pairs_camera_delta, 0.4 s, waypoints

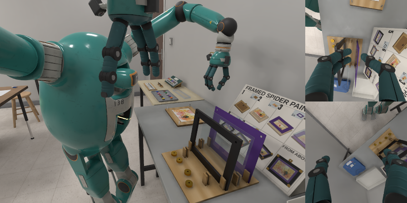R -34 -46 306, 0 93 37, 42 -34 84, 126, tips 0 -75 146, 12 74 147, -12 74 147. L 273 -65 728, -6 94 34, 94 -6 32, 22, tips 0 20 145, 12 -19 146, -12 -19 146. Base. Camera 1264, -1 -93 -37

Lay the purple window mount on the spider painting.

R: position x=-1 y=+0 z=+0 index index_x=+0 index_y=+0 index_z=+0 middle middle_x=+0 middle_y=+0 middle_z=+0 | L: position x=+50 y=+107 z=-93 rotation rx=-0.5 ry=+0.1 rz=+2.3 grip=+1 thumb thumb_x=+0 thumb_y=+1 thumb_z=+0 index index_x=+0 index_y=+0 index_z=+0 middle middle_x=+0 middle_y=-1 middle_z=+0
